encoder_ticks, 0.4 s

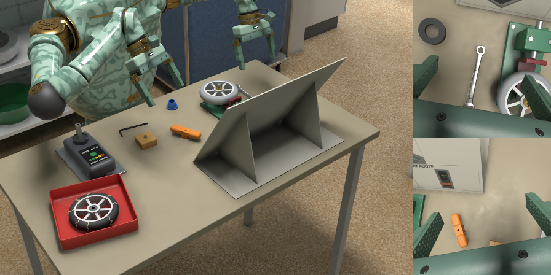R joints 97 43 -59 134 120 -138 -52, 486 -162 1032, 59 4 -81, 7 -100 0, 110. L joints 98 57 -69 123 -136 111 12, 509 225 974, 35 -11 -93, -28 -96 0, 110. Torso joints 220. Camera 1387 -1023 1799, -53 60 -60, 76 65 -1
3152,2532,1379,3573,3413,483,1453,110,3159,2696,1266,3446,502,3308,2180,110,220

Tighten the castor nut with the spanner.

3152,2532,1379,3573,3413,482,1454,110,3195,2720,1333,3469,498,3268,2189,110,220
